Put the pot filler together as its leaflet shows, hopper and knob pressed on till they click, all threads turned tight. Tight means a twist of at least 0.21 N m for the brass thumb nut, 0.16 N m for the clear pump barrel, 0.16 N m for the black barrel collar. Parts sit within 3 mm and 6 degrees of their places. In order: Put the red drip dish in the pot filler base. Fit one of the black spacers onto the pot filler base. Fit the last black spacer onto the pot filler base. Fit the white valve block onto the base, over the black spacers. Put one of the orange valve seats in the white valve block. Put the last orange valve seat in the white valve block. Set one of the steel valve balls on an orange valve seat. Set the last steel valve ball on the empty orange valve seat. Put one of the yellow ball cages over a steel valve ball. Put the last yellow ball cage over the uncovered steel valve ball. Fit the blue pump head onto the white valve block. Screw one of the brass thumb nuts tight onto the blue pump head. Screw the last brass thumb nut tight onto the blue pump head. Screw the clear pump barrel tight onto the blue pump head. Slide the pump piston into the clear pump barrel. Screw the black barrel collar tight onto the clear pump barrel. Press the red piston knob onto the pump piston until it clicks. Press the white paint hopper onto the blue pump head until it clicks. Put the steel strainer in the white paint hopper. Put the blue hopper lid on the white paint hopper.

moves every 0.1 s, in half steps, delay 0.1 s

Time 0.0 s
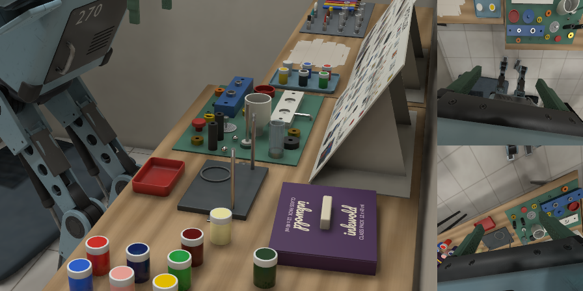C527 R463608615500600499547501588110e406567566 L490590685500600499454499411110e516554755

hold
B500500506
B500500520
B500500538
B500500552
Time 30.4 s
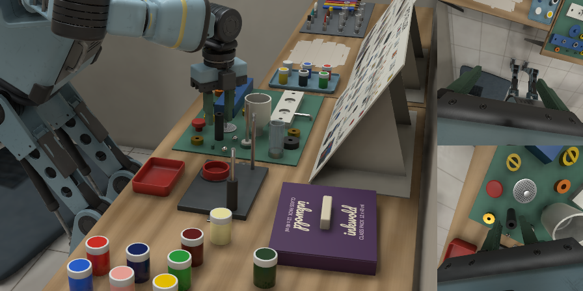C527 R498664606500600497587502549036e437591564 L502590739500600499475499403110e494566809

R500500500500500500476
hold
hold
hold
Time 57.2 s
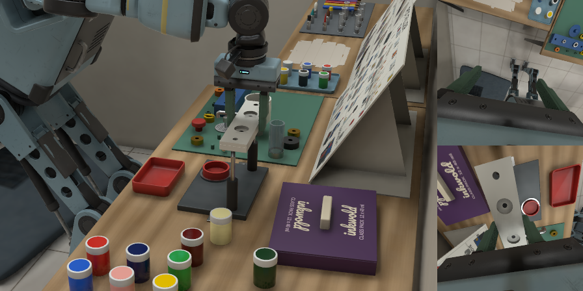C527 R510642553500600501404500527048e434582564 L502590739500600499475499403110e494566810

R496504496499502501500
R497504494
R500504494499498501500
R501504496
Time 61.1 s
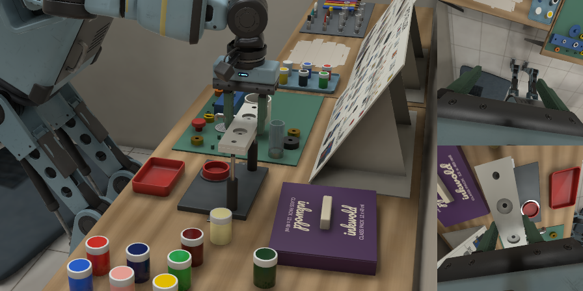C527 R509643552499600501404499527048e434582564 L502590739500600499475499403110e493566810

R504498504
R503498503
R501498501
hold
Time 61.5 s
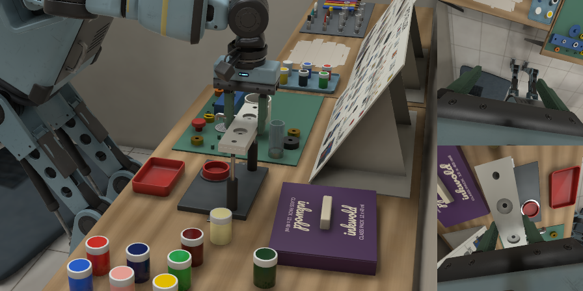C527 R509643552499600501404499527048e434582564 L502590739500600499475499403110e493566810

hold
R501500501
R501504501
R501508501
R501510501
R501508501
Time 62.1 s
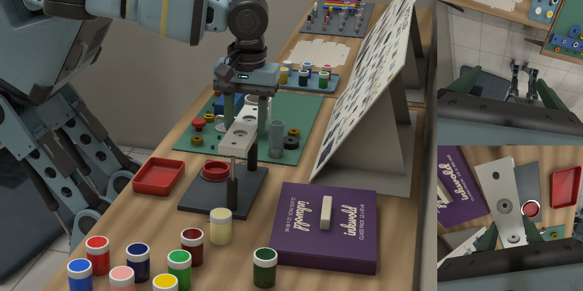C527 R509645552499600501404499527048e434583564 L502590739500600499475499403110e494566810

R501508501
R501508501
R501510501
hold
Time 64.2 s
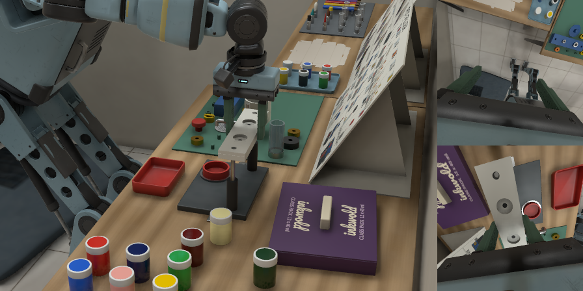C527 R509646552500600501404499527048e434584564 L501590739500600499475499403110e494566810

R503504503
hold
R504504504500498500500
R503504506
R500504506
R499504504500500500500
R496504504
R496504501
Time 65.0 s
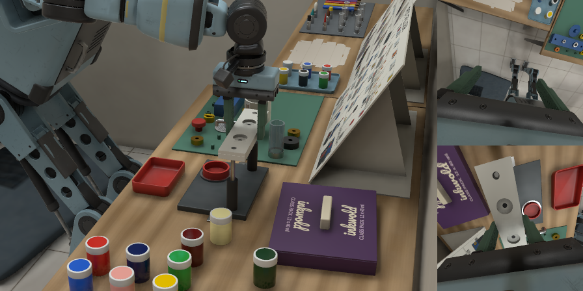C527 R509646552500600501404500527048e434584564 L502590739500600499475499403110e494566810

R499504499500498503500
R503504497
R506506497
R507506499499500499500
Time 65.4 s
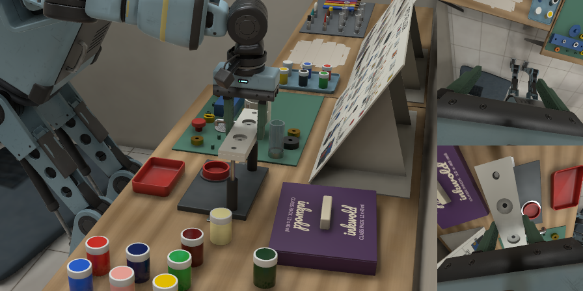C527 R509646552499600501404499527048e434584564 L501590739500600499475499403110e493566810

R507506501499500499500
R506506503
R506506506500498500500
R503506506
R501506507500500500500
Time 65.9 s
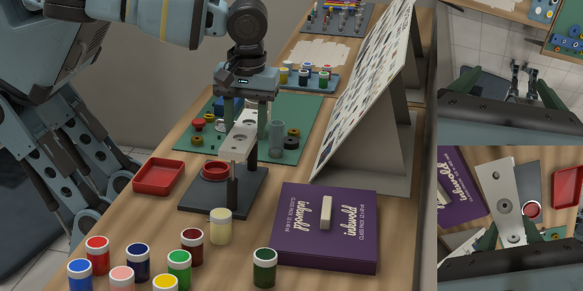C527 R509646552499600501404499527048e435584564 L501590739500600499475499403110e494566809

R500506506
R500506503
hold
R501506501
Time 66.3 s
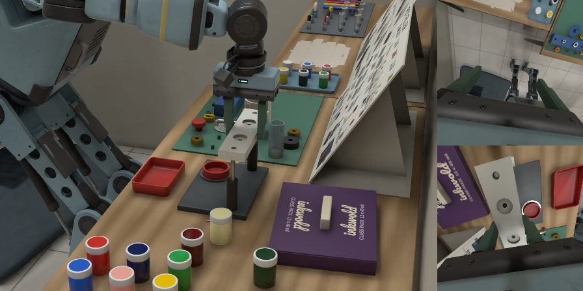C527 R509646552500600501404499527048e434584564 L502590739500600499475499403110e494566810

hold
hold
R501504501
R501502501
R500502500
R500504500
R500506500
hold
R500508500
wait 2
R500502500
R500498500
hold
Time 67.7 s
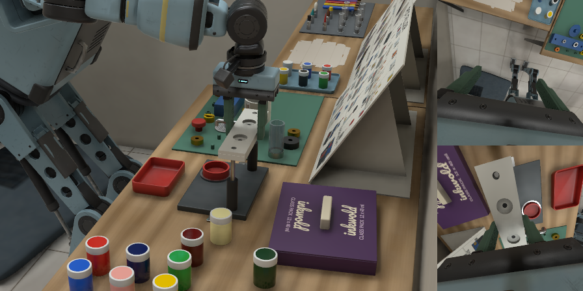C527 R509646552500600501404499527048e434584564 L502590739500600499475499403110e494566810

hold
R500500500
R500502500
R500504500
R500508500
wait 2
R499504499
R499500499
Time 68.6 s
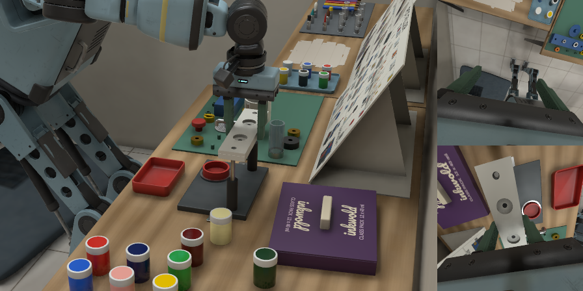C527 R509646552500600501404499527048e434584564 L502590739500600499475499403110e494566810

R499498499
R499496499
hold
hold
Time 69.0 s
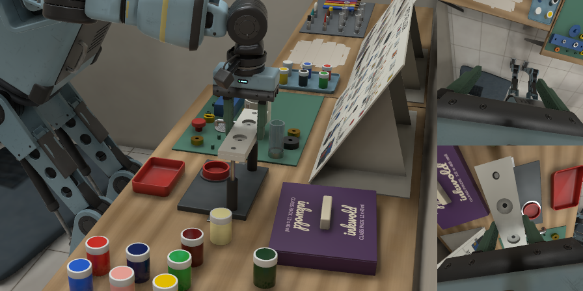C527 R509646552499600501404499527048e434584564 L502590739500600499475499403110e494566810

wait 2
R501502501
R500504503
R499504501
R500504500
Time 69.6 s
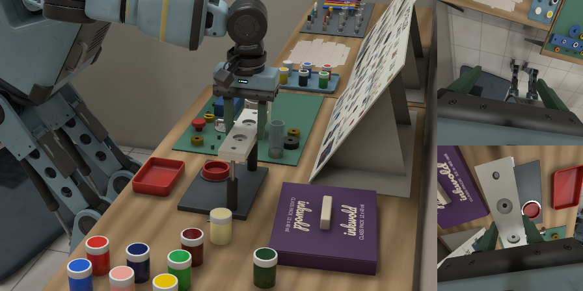C527 R509647552499600501404499527048e434584564 L502590739500600499475499403110e494566810

R500504500
R500502500
hold
hold
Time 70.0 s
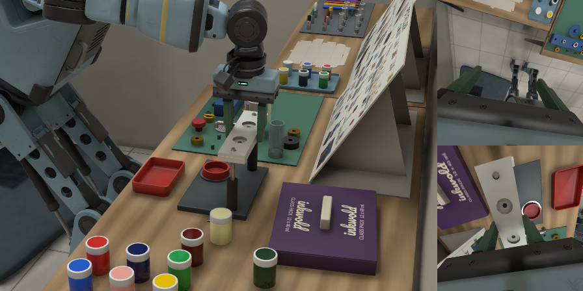C527 R509648552499600501404499527048e434584564 L502590739500600499475499403110e494566810

R500512500
R500526500
R500536500
R499538501
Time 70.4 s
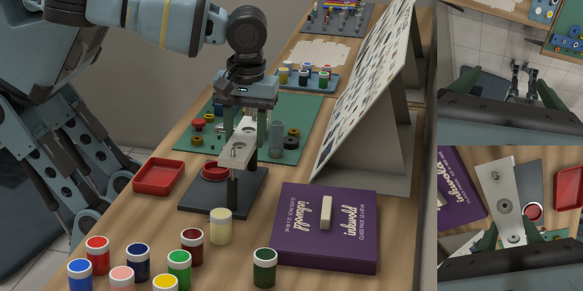C527 R509651552499600501404499527048e434586564 L502590739500600499475499403110e494566810

R499534501
R500528500
R500516500
hold
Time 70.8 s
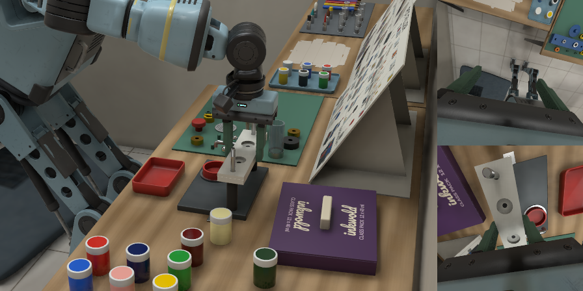C527 R509658552499600501404499527048e435589564 L502590739500600499475499403110e494566810

R497502500500500500500
hold
hold
R500504500500500500510
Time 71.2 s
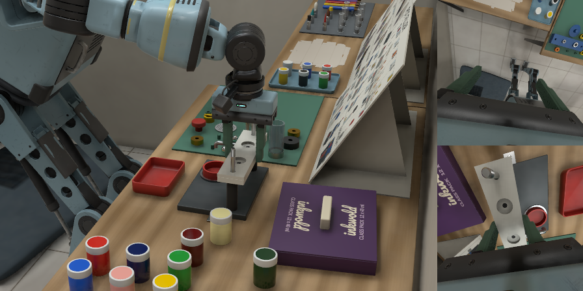C527 R509658552500600501404500527048e434589563 L502590739500600499475499403110e494566810

hold
hold
hold
hold
hold
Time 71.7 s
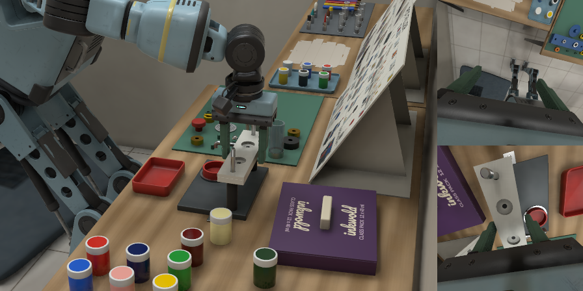C527 R509659552500600501404500527058e434589563 L502590739500600499475499403110e494566810

R500478500
R500454500
R500432506500498500500e497468503
R499424516500494500500
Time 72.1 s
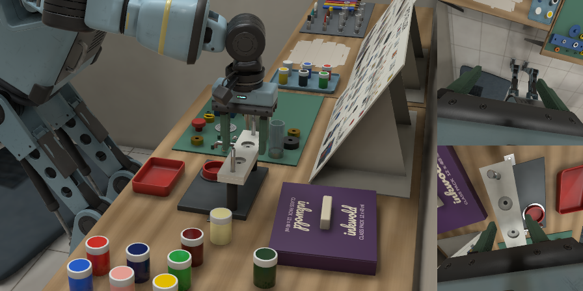C527 R509652552500600501404500527058e434587563 L502590739500600499475499403110e494566810

R496432541500486500500
R492448568499476501500
R489468588499468501500
R488482598501464501483
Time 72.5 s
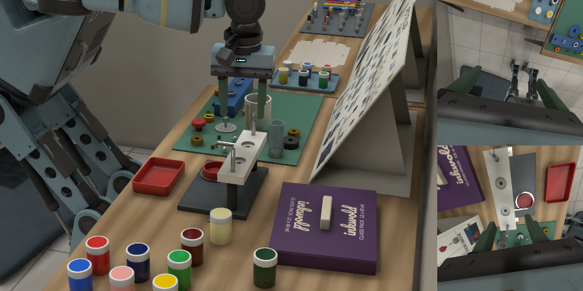C527 R508639563500600500401500514058e432581563 L502590739500600499475499403110e494566810

R488494600501464501500
R488500600500464500500e511484508
R488506600500464500500
R488510600501464501500
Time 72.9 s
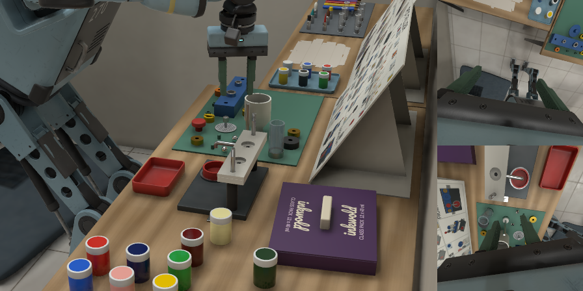C527 R506638584499600500401499487041e432578564 L502590739500600499475499403110e494566810

R489514599501464501500
R489516599501464501500
R486518599501464501500
R488520598500464500500e538492524
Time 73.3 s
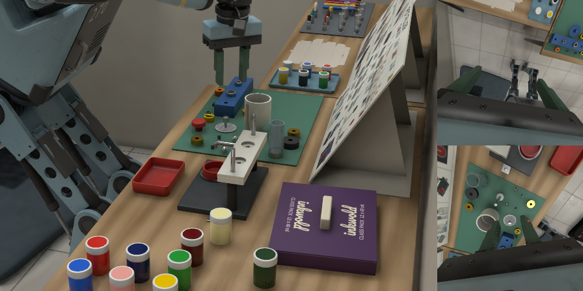C527 R504641606498600500408498461041e438577567 L502590739500600499475499403110e494566809

R489520599501464499500e544492530
R488522598500466500500e548494534
R488524598501466501500
R489528596501464501500
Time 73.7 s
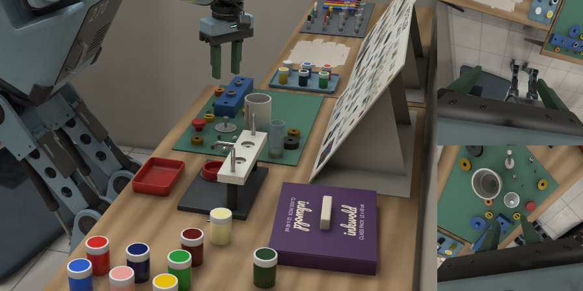C527 R501645627499600499422498438041e447576573 L502590739500600499475499403110e494566810

R489530596501464499500
R489530596501466499500
R486532596501466501500e555506558
R489534593500466500500
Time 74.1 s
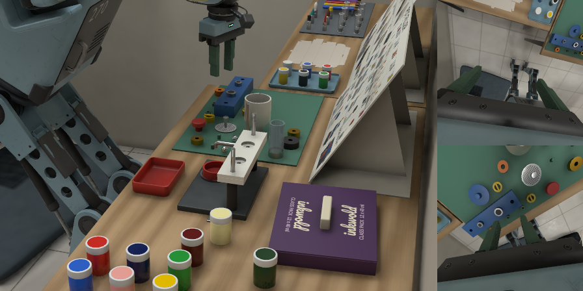C527 R499652648499600499441499419041e460578584 L502590739500600499475499403110e494566810

R490538589500468500500
R490540581500472500500
R492536559501478499500
R494530537501486499500
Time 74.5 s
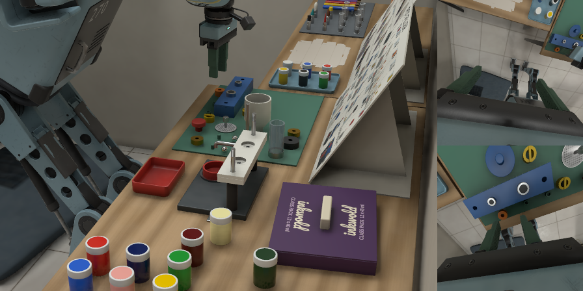C527 R498660666499600498461498408041e471581598 L502590739500600499475499403110e494566810

R497518517
hold
hold
hold
R504512499
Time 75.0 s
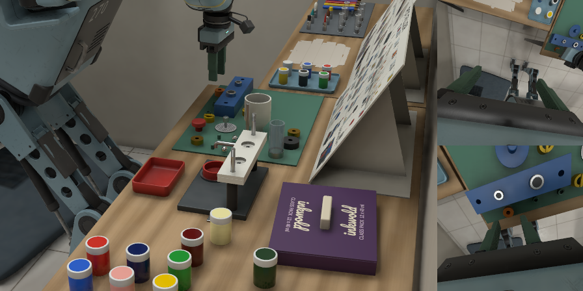C527 R497663670499600499464498407041e474584602 L502590739500600499475499403110e494566810

R508524500
R510534501
R508536500
R504532499
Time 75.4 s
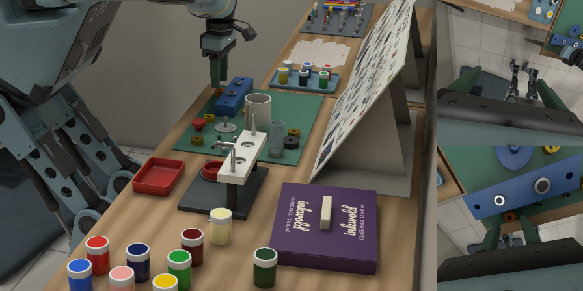C527 R499669670499600498464498407041e475586602 L502590739500600499475499403110e494566810

R501526499
R500516500
hold
hold
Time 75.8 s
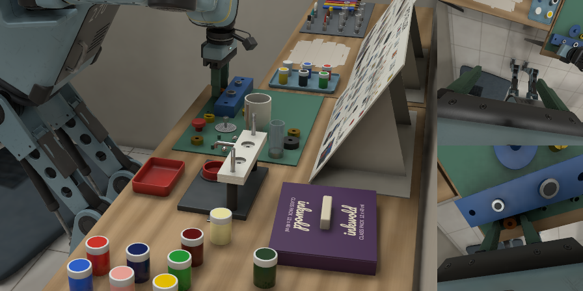C527 R499674669499600498464498407041e476590603 L502590739500600499475499403110e494566810

hold
R500498500500500500476
hold
R500500500
hold
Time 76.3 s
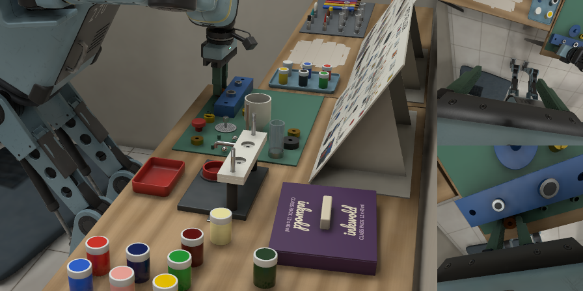C527 R499673669499600498464498407024e476590603 L502590739500600499475499403110e494566810

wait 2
R500492500500500500490
R500476500e497480500
R501458493500502500500e491466492
R501444482500506500500
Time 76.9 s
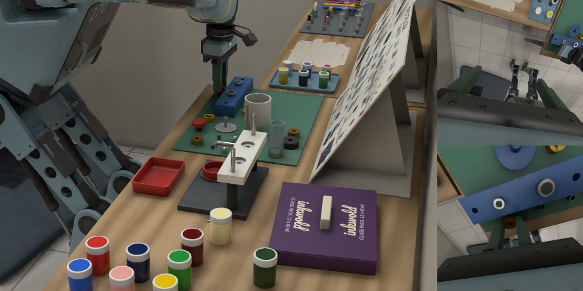C527 R499670669500600499464498407023e475588603 L502590739500600499475499403110e493566810

R503440460500514500500
R505440435500526500500
R505446412500534500500
R508454401499538501500
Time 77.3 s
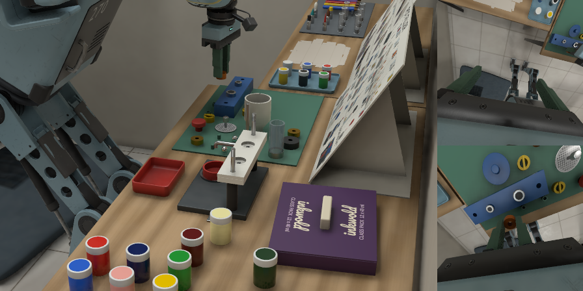C527 R500657659500600499451499413023e470581595 L502590739500600499475499403110e493566810

R508462398499540501500
R508466398499540501500e439486439
R510468397500542500500e438484446
R510470397500542500500
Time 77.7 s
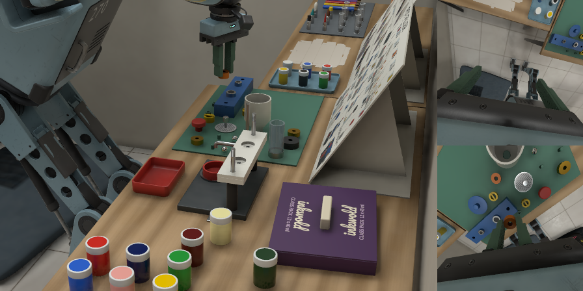C527 R501649637499600499428499431023e456577580 L502590739500600499475499403110e493566810

R510474394499540499500
R508478392497540500500
R510480394499542501500
R510480394500542500500
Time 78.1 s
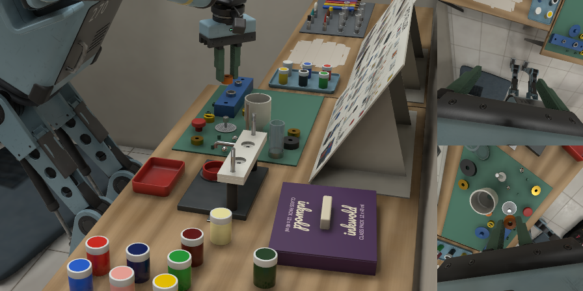C527 R502643614499600499410499456023e443576570 L502590739500600499475499403110e493566810

R510482394499542499500e456502476
R508484392499542499500e460502480
R508488392499542501500e467504485
R508492392499542501500e477506489
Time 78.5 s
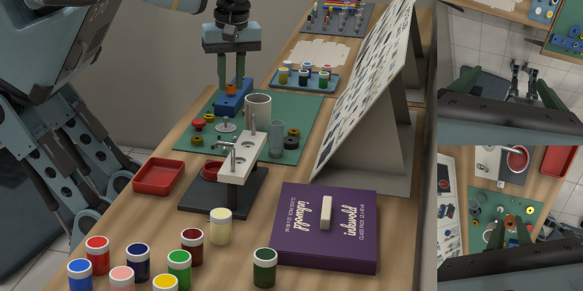C527 R504640591499600500401499487023e433577565 L502590739500600499475499403110e493566810

R511494392499542499500e483504492
R510498391499542499500
R510504391500542500500
R508512392499542501500
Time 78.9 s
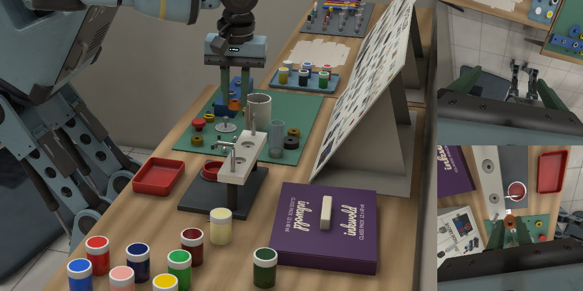C527 R505639568499600500402499518023e429579563 L502590739500600499475499403110e493566810

R510522400497540500500
R508536407497536500500
R507546428500528500500
R504548459500516500500
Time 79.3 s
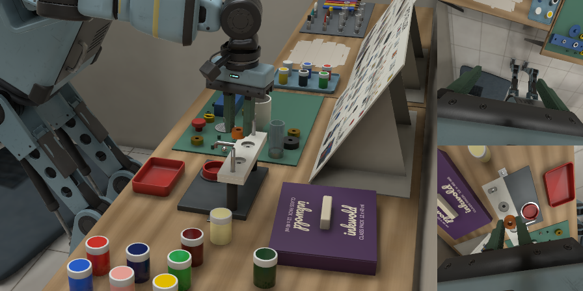C527 R506644547498600500411498545023e432583563 L502590739500600499475499403110e493566810

R503536486499506499500
R501516496
R500502500
R501500501500500500500
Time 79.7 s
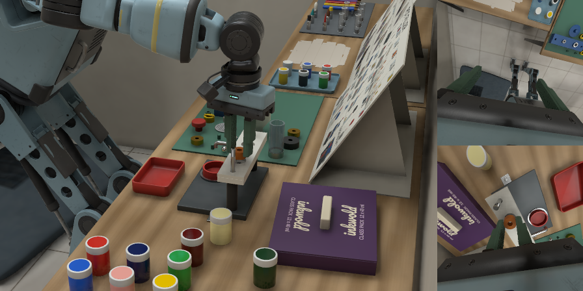C527 R506650543499600500413499550023e433586563 L502590739500600499475499403110e493566810

R501500501
R500502500
R500506503
R500512503
R500512500
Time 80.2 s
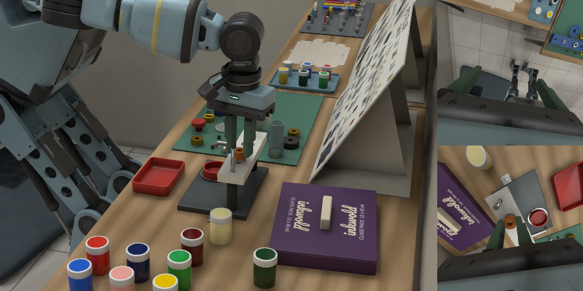C527 R507651543499600500413499550023e434586563 L502590739500600499475499403110e493566810

R500512500
R500512500
R500514500
R500516500
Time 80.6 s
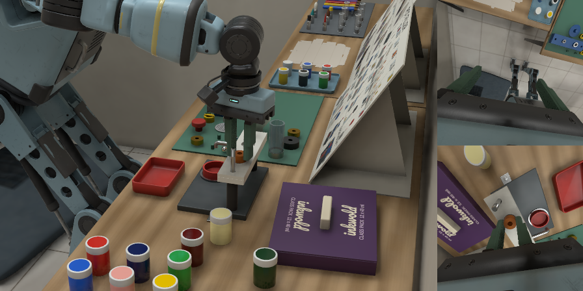C527 R507652543499600500413499550023e434587563 L501590739500600499475499403110e494566810

hold
hold
R499510501
R497506500
R497504500
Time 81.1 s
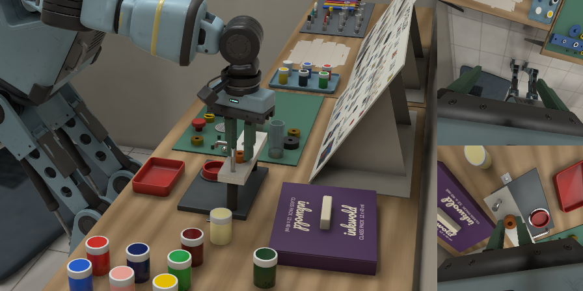C527 R507652543500600500413500550023e434587563 L501590739500600499475499403110e494566810

hold
hold
R501506499
hold
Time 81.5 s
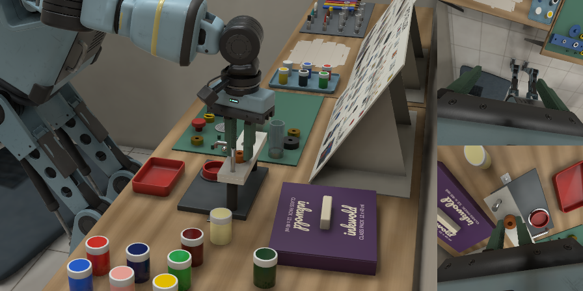C527 R507652543499600500413499550023e433587563 L502590739500600499475499403110e493566810

R501506501
hold
R500506503
R497506503
hold
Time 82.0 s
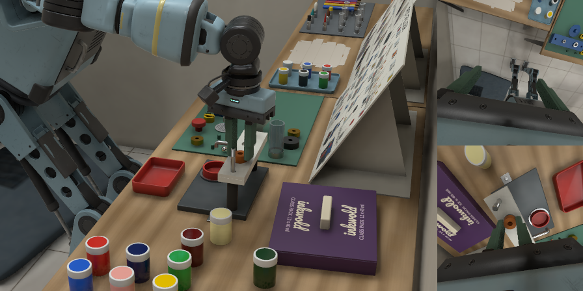C527 R507652543499600500413499550023e434587563 L502590739500600499475499403110e494566810

hold
R497506500
hold
R499506499
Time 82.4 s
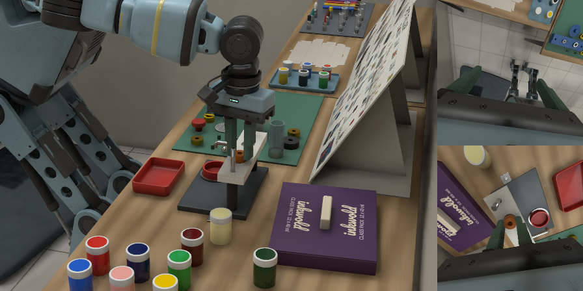C527 R507652543499600500413500550023e433587563 L502590739500600499475499403110e493566810

hold
hold
hold
hold
R499504496
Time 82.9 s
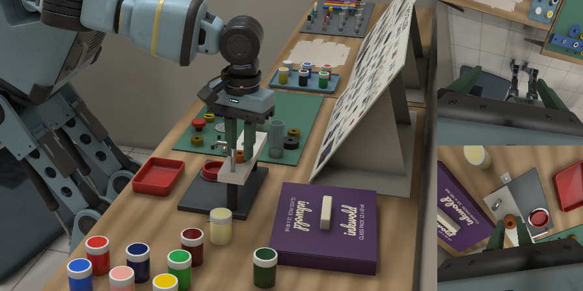C527 R507652543499600500413500550023e433587563 L502590739500600499475499403110e493566810

hold
R501506499
R503506500
R501506501
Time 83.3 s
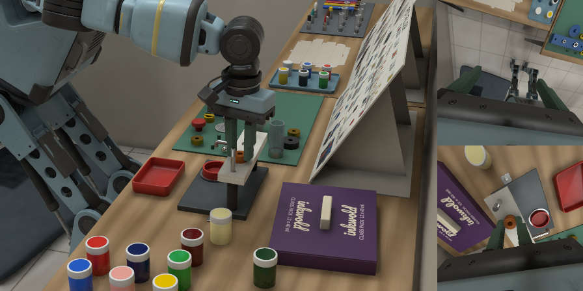C527 R507652543499600500413499550023e434587563 L502590739500600499475499403110e494566810

R501506504
R499506504
R497506506
R496506504
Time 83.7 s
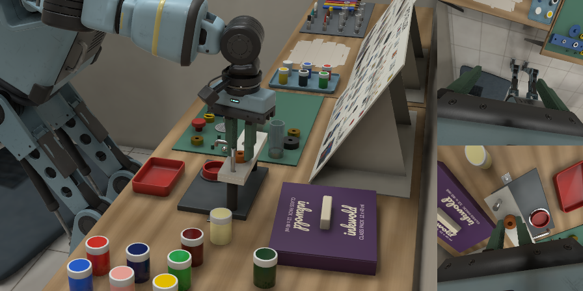C527 R507652543499600499413500550023e434587563 L502590739500600499475499403110e494566810

R494506503
R496506501
R497506497e503496503 Le500500500
R500506497
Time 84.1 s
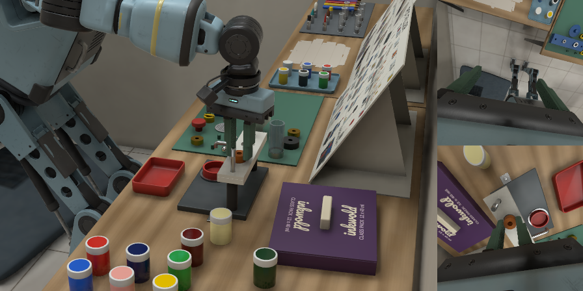C527 R506652543499600500413499550023e433587563 L502590739500600499475499403110e493566810

hold
R501506499
R501506501
hold
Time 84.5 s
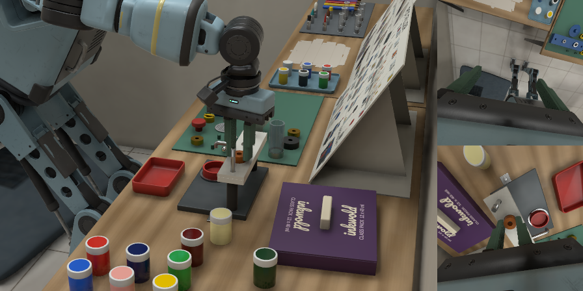C527 R506653543499600500413499550023e434586563 L502590739500600499475499403110e493566810

hold
R501504501
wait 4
R500504500
hold
hold
hold
R503504500
hold
R501504501
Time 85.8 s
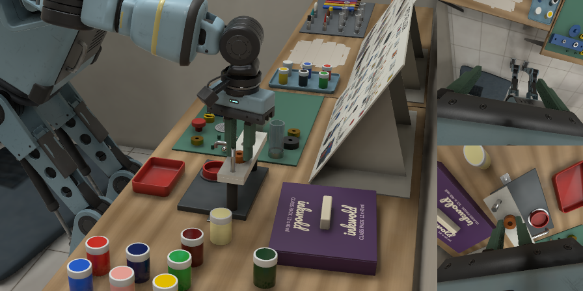C527 R507653543499600500413499550023e434586563 L502590739500600499475499403110e493566810

hold
R500504503
R499504504
R496504504
R496504501
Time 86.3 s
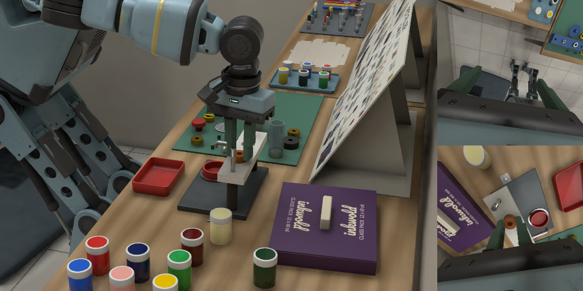C527 R506652543499600500413499550023e434586563 L502590739500600499475499403110e493566810

R497504497
R500504494
R501506493
R504504496
